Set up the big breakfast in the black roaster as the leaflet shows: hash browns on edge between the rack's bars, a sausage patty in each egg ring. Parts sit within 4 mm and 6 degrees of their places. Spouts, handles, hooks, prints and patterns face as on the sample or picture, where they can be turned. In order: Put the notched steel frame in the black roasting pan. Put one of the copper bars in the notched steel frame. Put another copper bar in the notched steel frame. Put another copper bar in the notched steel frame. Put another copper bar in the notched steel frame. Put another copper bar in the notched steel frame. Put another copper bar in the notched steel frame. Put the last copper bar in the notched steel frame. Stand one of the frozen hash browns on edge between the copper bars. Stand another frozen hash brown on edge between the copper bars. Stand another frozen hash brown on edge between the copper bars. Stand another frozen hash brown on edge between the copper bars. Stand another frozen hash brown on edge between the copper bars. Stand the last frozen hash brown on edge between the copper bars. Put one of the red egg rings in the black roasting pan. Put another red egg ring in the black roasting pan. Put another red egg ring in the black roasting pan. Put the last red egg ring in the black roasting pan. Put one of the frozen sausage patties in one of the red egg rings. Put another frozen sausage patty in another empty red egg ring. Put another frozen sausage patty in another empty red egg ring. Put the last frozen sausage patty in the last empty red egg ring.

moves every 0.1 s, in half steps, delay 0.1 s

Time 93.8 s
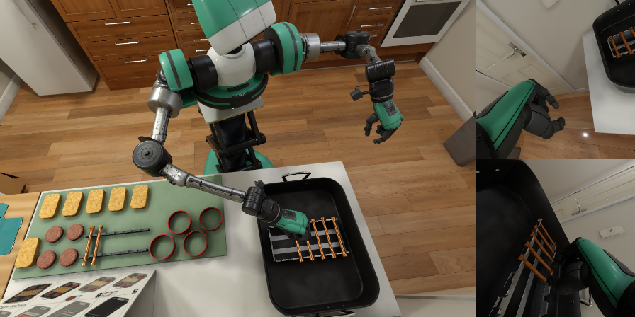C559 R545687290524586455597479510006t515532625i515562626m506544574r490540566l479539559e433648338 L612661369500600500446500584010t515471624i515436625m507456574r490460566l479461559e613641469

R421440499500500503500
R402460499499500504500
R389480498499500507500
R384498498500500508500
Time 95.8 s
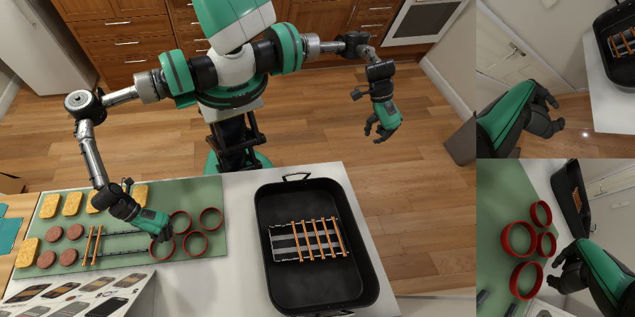C559 R434687287501588452599505511006t515532625i515562626m506544574r490540566l479539559e374635378 L612661369500600500446500584010t515471624i515436625m507456574r490460566l479461559e613641469

R385514497499500510500
R385514497499500510500e490498520
R384514498500500508500e494502516
R384514498500500508500e496500510
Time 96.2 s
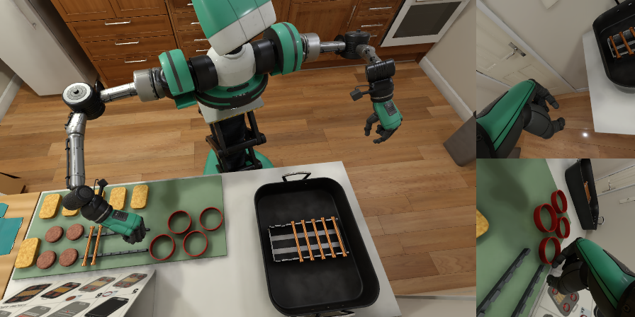C559 R411690287496587451599510511006t515532625i515562626m506544574r490540566l479539559e371634384 L612661369500600500446500584010t515471624i515436625m507456574r490460566l479461559e613641469

R384518498499500510500e497500503
R388514497499500510500e500502500
R395514498500500508500
R412512500500500508500
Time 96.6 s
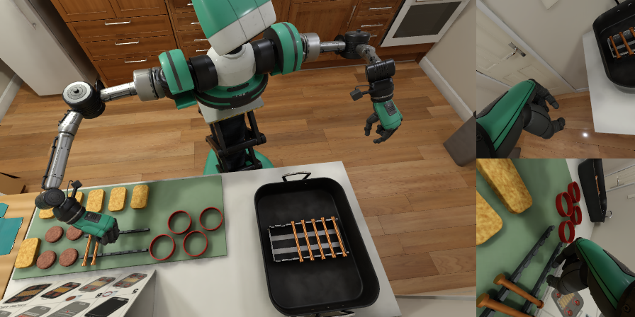C559 R387693286491587451598516511006t515532625i515562626m506544574r490540566l479539559e371634386 L612661369500600500446500584010t515471624i515436625m507456574r490460566l479461559e613641469

R435508498
R462504498499500504500
R484502500
hold
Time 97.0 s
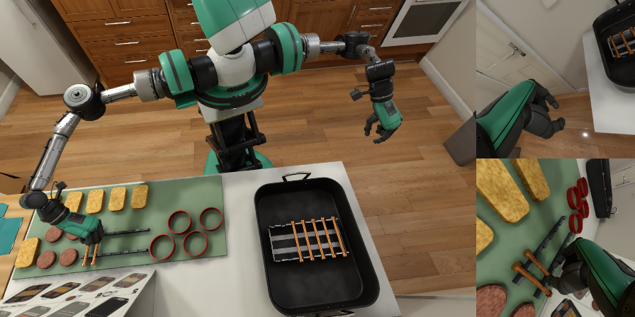C559 R375695286489586451597519511006t515532625i515562626m506544574r490540566l479539559e371635384 L612661369500600500446500584010t515471624i515436625m507456574r490460566l479461559e613641469

hold
R500504497
R501510496
R501518496
R501522499
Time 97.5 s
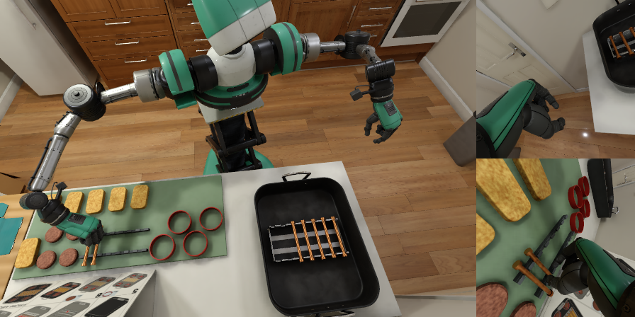C559 R375696285488586450597520511006t515532625i515562626m506544574r490540566l479539559e372635383 L612661369500600500446500584010t515471624i515436625m507456574r490460566l479461559e613641469

R501522499
R501518499
R500516500
R500514503
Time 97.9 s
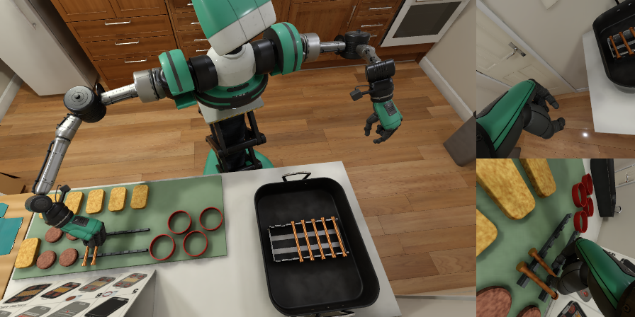C559 R376700285488586451597520511006t515532625i515562626m506544574r490540566l479539559e372635382 L612661369500600500446500584010t515471624i515436625m507456574r490460566l479461559e613641469

hold
R500502500
hold
Rt500506500i501494500
